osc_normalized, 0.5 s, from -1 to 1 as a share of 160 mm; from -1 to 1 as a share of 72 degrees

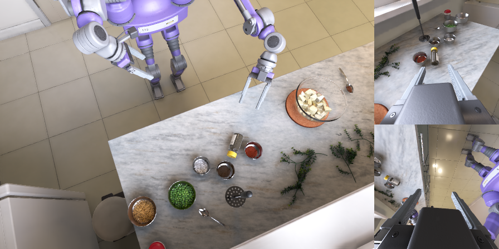R 500 -171 275, 0 50 -87, -100 0 0, 80. L 729 166 147, 58 -55 -60, -69 -72 0, 58. Camera 994 -209 1008, -30 12 -95, 37 93 0

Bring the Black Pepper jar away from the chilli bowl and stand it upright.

[0.000, 0.000, 0.000, 0.000, 0.000, 0.000, -1.00, 0.290, -0.214, -0.433, 0.021, 0.024, 0.000, -0.45]
